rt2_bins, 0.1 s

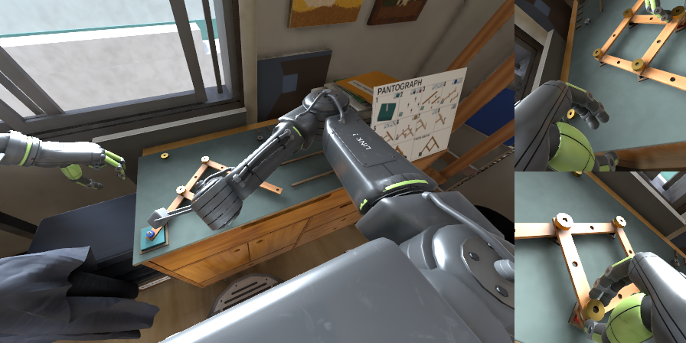R 348 -5 59, 1 0 -100, 100 -5 1, 23, tips 14 26 124, 24 64 126, 6 63 125, -10 43 56, -22 42 51. L 488 244 132, 0 0 -100, -34 94 0, 36, tips 14 -22 124, 23 -73 126, 6 -72 125, -10 -40 66, -21 -39 60. Base. Head -21 51. Camera 93 -26 503, 58 -23 -78, -36 -93 0

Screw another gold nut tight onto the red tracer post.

0 128 128 128 128 129 166 162 128 127 128 128 129 128 128 129 128 128 127 130 128 128 129 128 128 128 128 128 128 160 128 128 128 128 128 128 128 128 128 128 128 128 128 128 128 128 128 128 128 128
